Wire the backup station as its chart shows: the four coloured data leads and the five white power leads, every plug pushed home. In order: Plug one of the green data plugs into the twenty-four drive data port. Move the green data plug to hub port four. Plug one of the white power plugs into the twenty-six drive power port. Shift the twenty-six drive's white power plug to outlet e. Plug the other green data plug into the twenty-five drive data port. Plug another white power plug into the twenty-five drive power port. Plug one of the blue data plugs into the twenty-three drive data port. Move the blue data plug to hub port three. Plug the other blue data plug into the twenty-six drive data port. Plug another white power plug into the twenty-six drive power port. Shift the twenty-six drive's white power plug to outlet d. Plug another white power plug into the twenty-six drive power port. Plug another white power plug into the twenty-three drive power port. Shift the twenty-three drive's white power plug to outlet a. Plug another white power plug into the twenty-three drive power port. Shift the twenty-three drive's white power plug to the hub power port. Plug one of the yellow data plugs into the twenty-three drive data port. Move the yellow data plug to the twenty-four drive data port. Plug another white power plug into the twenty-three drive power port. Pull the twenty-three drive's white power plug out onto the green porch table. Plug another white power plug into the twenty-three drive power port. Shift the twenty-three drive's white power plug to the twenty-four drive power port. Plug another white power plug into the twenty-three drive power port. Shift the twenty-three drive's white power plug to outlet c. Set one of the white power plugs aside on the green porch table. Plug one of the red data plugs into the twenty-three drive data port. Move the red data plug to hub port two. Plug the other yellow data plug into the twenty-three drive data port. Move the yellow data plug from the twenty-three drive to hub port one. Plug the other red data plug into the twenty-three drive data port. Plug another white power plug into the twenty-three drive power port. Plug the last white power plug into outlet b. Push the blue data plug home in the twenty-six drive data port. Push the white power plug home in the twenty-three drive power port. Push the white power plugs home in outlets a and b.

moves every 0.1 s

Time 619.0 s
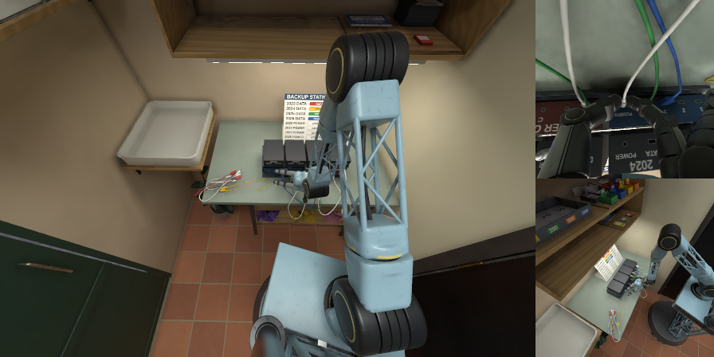C557 R541712393491573568401489498004t500483675i530626655m500511678r470626655e545547345

hold
R500498500
R500497498
hold
R500499500
R501499502
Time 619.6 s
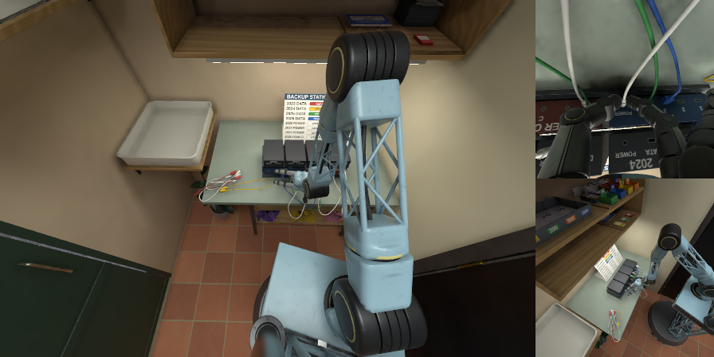C557 R541712393491573568401489498004t500483675i530626655m500511678r470626655e545546344

R501498504
R500499505
R500499506
R500499506
hold
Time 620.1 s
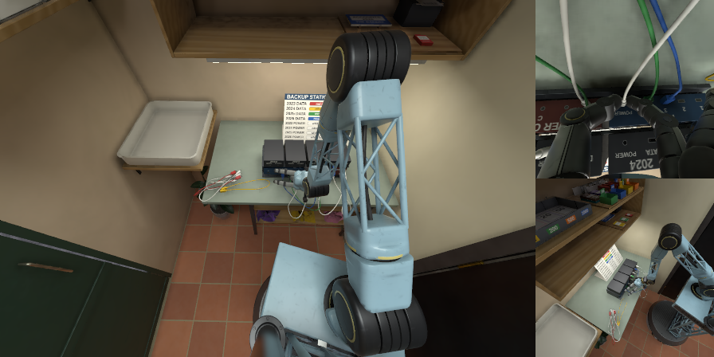C557 R541711394491573568401489498004t500484675i530626655m500511678r470626655e545546344

hold
hold
R500499506
R500500508
R500499509
R501499510
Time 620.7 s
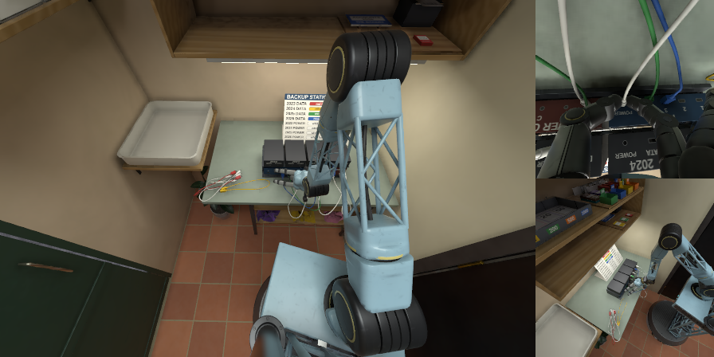C557 R541711395491573567401489498004t500484675i530626655m500511678r470626655e545546344

R501499512
R500499511
R500498511
R500499513
R500499514
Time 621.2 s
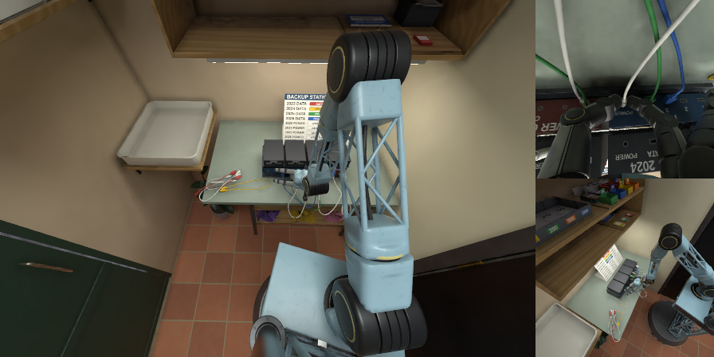C557 R541712396491574567401489498004t500484674i530626655m500511677r470626655e545546345

hold
R500498512
R500498510
R500498507
hold
R500499507
hold
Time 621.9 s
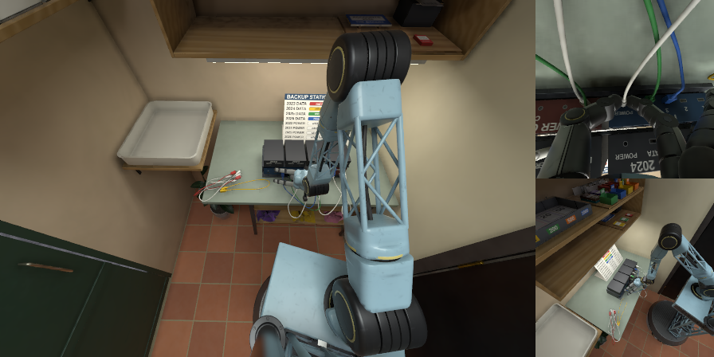C557 R541712395491573567401489498004t500484674i530626655m500511677r470626655e545546345

hold
R500498504t500521490m500468482
R500498501t500506498m500490496
Rt500499500m500499500
R500499501m500500499
R501498499m500500499
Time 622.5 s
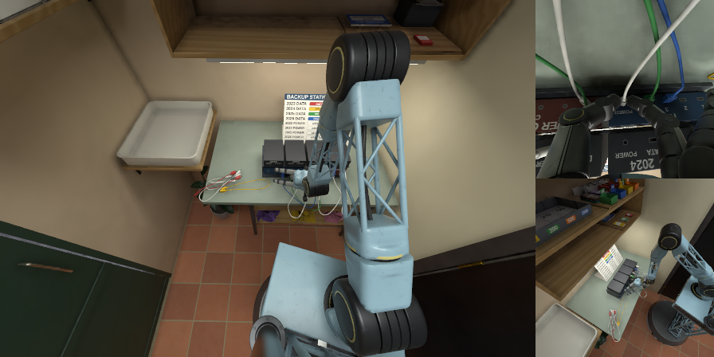C557 R541711395491573568401489498009t500481675i530626655m500513678r470626655e545546344

R501496496t500500499m500500499
R501493491t500497500m500502500
R501490487t500496500m500503500
R502486482m500505500
R502482479i500499501m500505500r500499501
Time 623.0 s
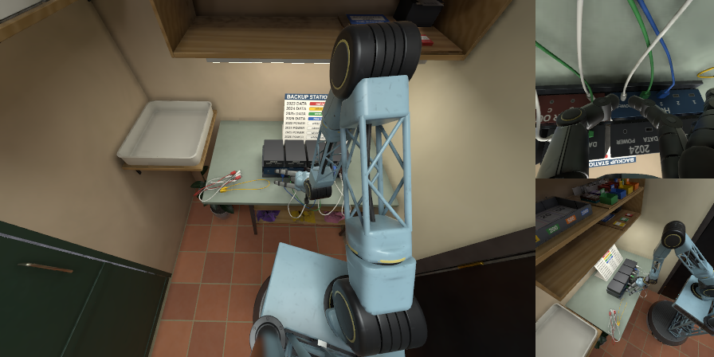C557 R542706389491573568401489498015t500478675i530626655m500517678r470626655e545542341

R502474479497500500500t500499501
R502468482493500500500t500500501
R502464487490500500500i500499501r500499501
R501464493488500500500
R500466497486500500500
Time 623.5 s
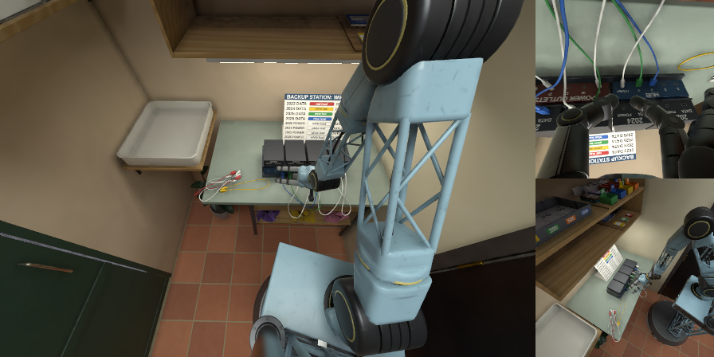C557 R542690381491581557401489500019t500478676i530625657m500520678r470625657e548523321

R500470499484500500500
R501475500484500501500
R501486501489500500500
R501495501
R499500500499500500500
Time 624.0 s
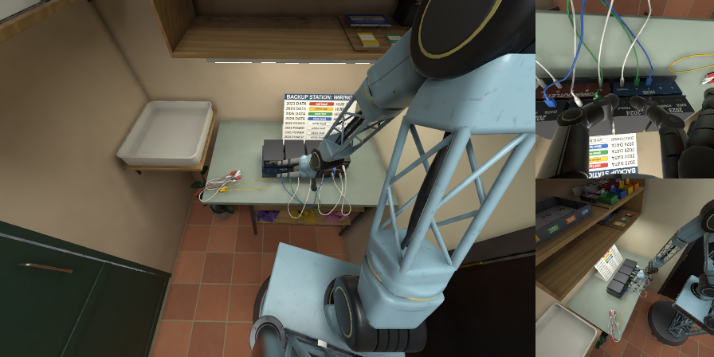C557 R542682381491590542401489501019t500478676i530625657m500520678r470625657e556514307

hold
R501500500
Rt500498501m500502501
Rt500486505m500514505
Rt500462508m500538507
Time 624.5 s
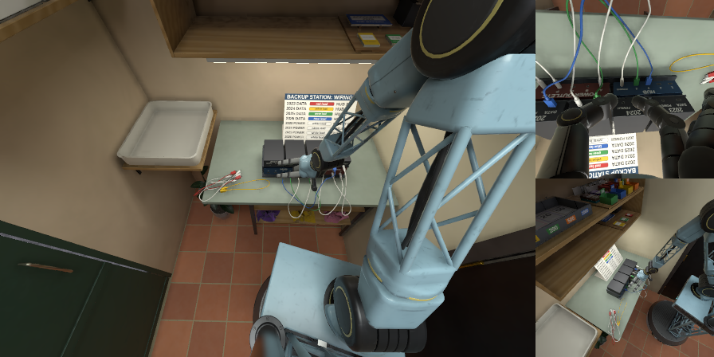C557 R542683381491590543401489502032t500472679i530625657m500527681r470625657e556514307

Rt500444503m500557502
Rt500440495m500556495
Rt500459492m500538493
Rt500477493
hold
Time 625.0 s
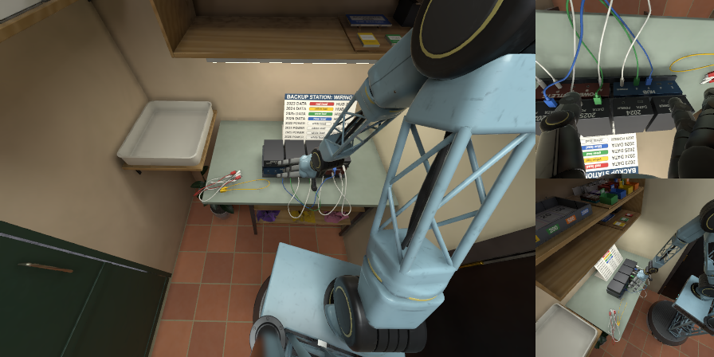C557 R542683381491590543401489502152t500410677i530625657m500590679r470625657e556514307

hold
Rt500502498m500501498
Rt500507502m500490503
Rt500528508m500480506
Rt500531508m500480505
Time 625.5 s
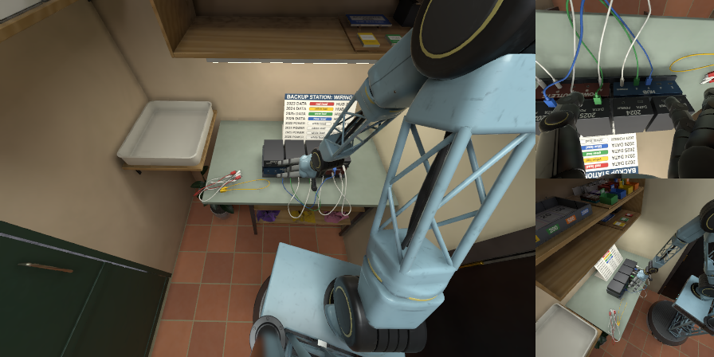C557 R542683381491590543401489502133t500422680i530625657m500578682r470625657e556514307

Rm500480504
Rt500517503m500480503
Rt500511501m500480502
Rt500509500m500480501
Rt500508499m500484500
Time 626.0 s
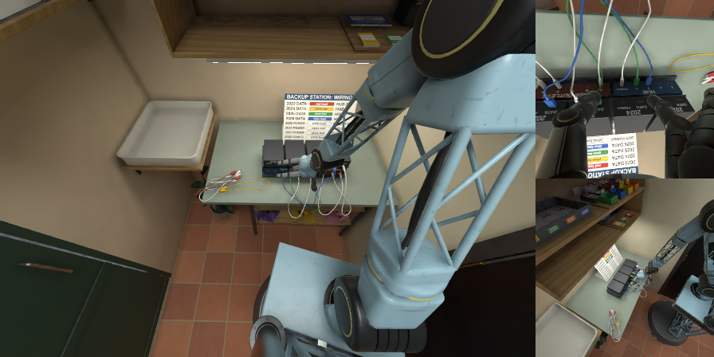C557 R542683381491590543401489502080t500446684i530625657m500549685r470625657e556514307

Rt500509498m500487499
Rt500510497m500491498
Rt500511497m500493498
R498500500t500491495m500523496
R490499498500499500500t500482494m500533495
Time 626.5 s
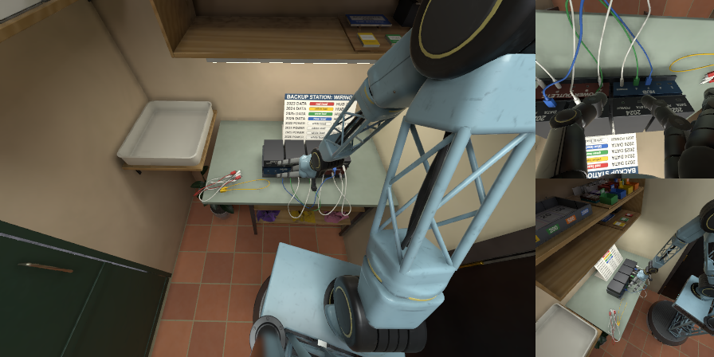C557 R542683381491590543401489501071t500453680i530625657m500547683r470625657e555514307

R480498496499498500500t500485495m500526495
R477497496498493501500t500496496m500509496
R479497497498488501500t500505498m500496498
R483497498497486502500t500509498m500491499
R480497497497484502500t500511494m500489500
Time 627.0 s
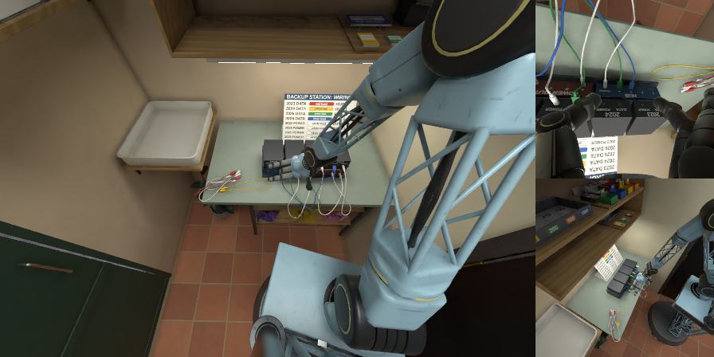C557 R532682379484591538401488488090t500447676i530625657m500561678r470625657e558514307

R478497498497483501500t500511490m500488500
R476497498497481501500t500511486m500488499
R470497499497477500500t500510486m500488493
R464498500497473500500t500510490m500489488
R458501500497470498500m500489485
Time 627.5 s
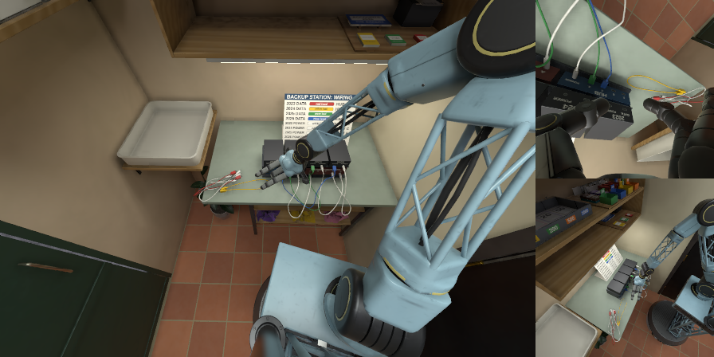C557 R515680377473593523415488449052t500465659i530625657m500540669r470625657e575519312

R455504501497470497500m500490488e516524531
R452507502497470495500m500490493e499525534
R449511502498470493500t500501501m500490498e488527538
R446514502499471491500t500501501m500490499e476529540
R445517502500472490500t500503501m500495500e465529539
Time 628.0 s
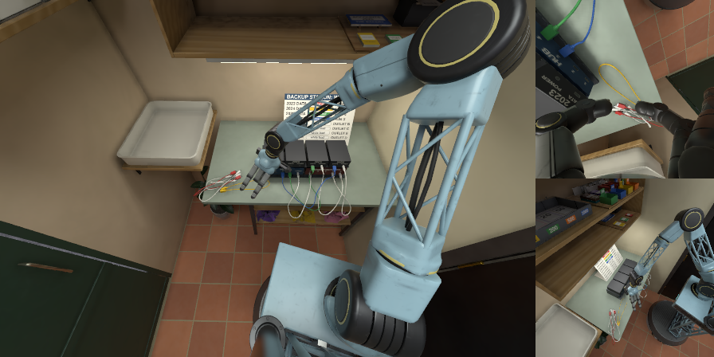C557 R490685378477597505452494413033t500469657i530625657m500525660r470625657e573532330

R446518501500474489500t500504501m500495500e455528534
R447519501500475489500t500505501e449528530
R451521501500476488500t500505501e447529526
R456525501501478488500e446531524
R468530500501484491500t500501500
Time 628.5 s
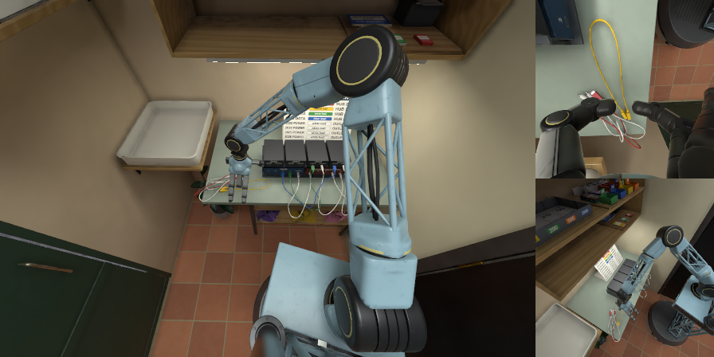C557 R465697378497600499493499400024t500475658i530625657m500521660r470625657e549548346

R481533500501490495500t500501499i500498502m500495498r500499501
R493531500501495498500t500499500i500500501m500499500r500499500
R498525500t500500499m500499500
R500515500t500502501m500502501r500501499
Rt500502500r500505496
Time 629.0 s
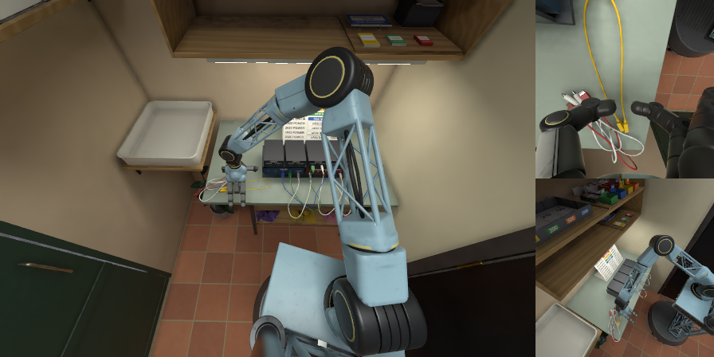C557 R462709378500600499499499400021t500475658i530624658m500520660r470621661e539558352

Ri500501499r500505496
Rt500501500
hold
hold
R500501500i500502498
R500503500
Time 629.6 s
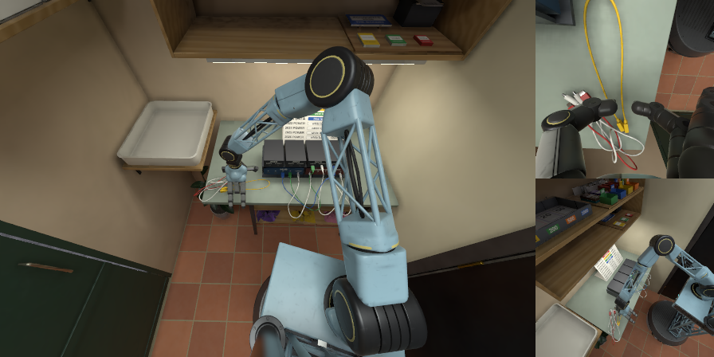C557 R462709378500600500499500400021t500477658i530623658m500521660r470623658e538558352

R500505500
R501506500
R501506500
R500506500
R500506500501501500500
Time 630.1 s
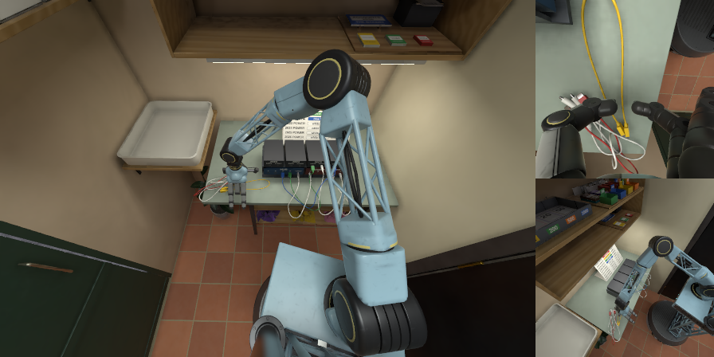C557 R462712379500600500499500400021t500477658i530623659m500521660r470623658e538559353

R500506500
R500506500
R500506500
R501506500
R501505500
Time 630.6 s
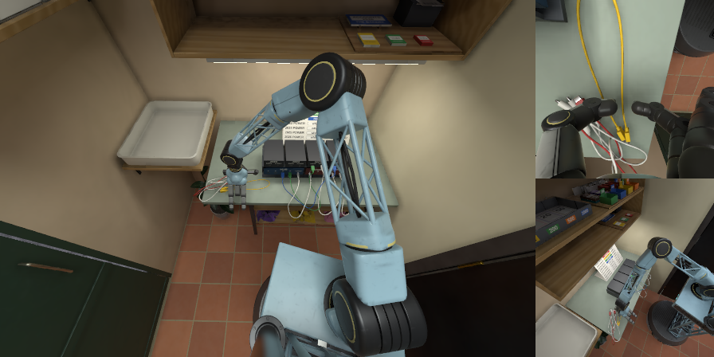C557 R462716379500600500498500400021t500477658i530623659m500521660r470623658e536561353

R501505500
R500506500
R500506500
R500505500
R500505500
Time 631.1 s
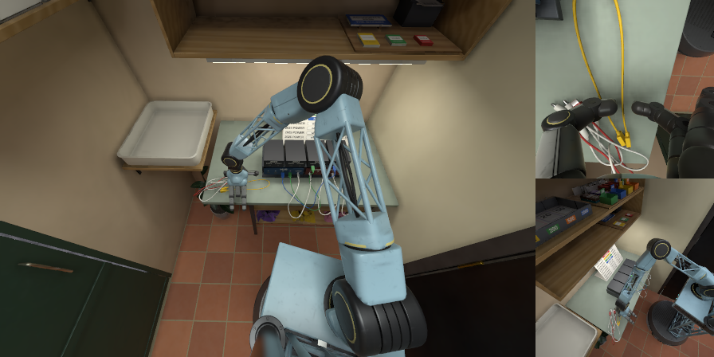C557 R462719379500600500498500400021t500477658i530623659m500521660r470623658e535563354

R500505500
R500505500
R500504500
R501504500
R501504500
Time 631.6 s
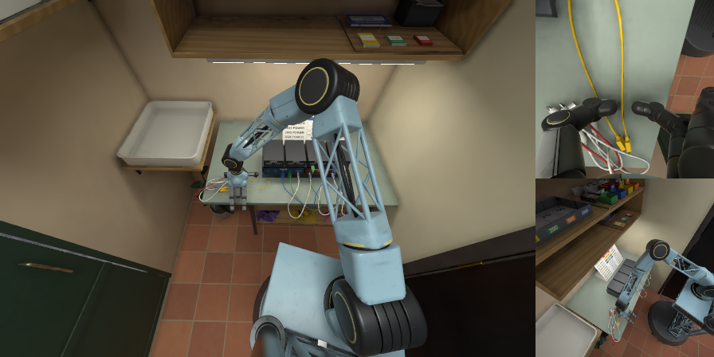C557 R462721379500600500498500400021t500477658i530623659m500521660r470623658e534564355

R500505500
R500505500
R500505500
R500500500
hold
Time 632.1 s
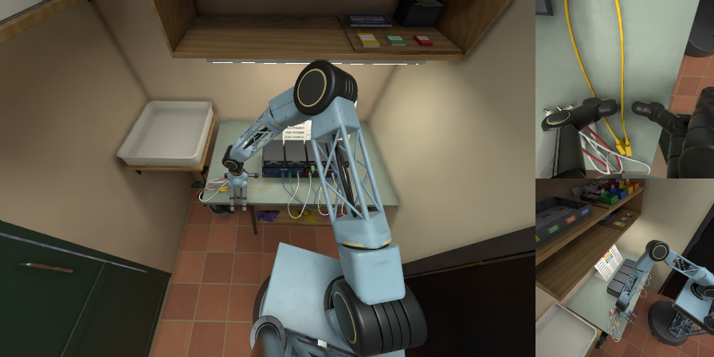C557 R462723379500600500498500400021t500477658i530623659m500521660r470623658e533565355

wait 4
Ri500502498
Rt500504500m500496500
Rt500505500m500495500
hold
R500501500t500504500m500495500
Rt500503500m500495500
